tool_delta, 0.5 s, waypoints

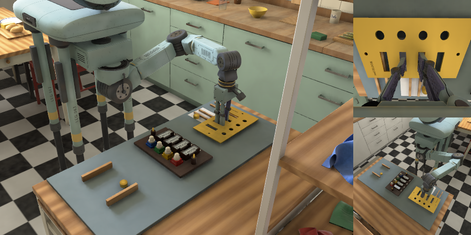R 197 731 1183, 0 100 0, -71 0 -70, 28. Base. Camera 770, 1 53 85, 100 -1 0

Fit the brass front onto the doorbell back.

R500509441499500506473 B500500500
